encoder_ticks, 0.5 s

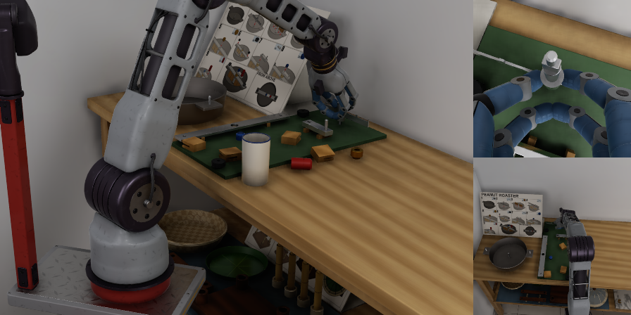R joints 32 18 102 11 30 71, 874 -324 53, 47 -19 -86, -36 -93 1, 14, tips 18 -14 145, 18 15 145, -18 5 141, -18 -5 141. Torso joints 173. Camera -901 -531 656, 89 23 -38, 26 -97 2
2415,2258,3205,2169,2392,2853,14,18,-14,145,18,15,145,-18,5,141,-18,-5,141,173

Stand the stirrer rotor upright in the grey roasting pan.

2410,2133,3278,2150,2441,2877,0,18,17,126,18,-29,116,-18,-27,118,-18,27,119,173
